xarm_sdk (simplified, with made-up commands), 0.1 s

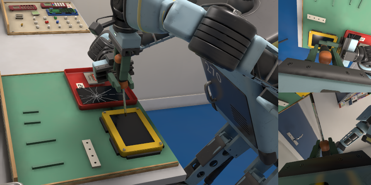R 420 -9 188, -1 100 -1, -98 -1 18, 26. L 432 -20 229, -1 -1 -100, 0 -100 1, 42. Base. Camera 758 813 708, -36 -78 -52, -93 35 13
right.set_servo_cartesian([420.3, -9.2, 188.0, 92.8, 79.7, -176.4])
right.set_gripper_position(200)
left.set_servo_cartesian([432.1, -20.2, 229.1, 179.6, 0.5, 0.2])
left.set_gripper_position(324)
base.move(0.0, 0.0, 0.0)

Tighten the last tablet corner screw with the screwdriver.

right.set_servo_cartesian([426.5, -10.3, 186.0, 100.5, 86.2, -168.7])
right.set_gripper_position(0)
base.move(-0.1, 0.0, 0.0)
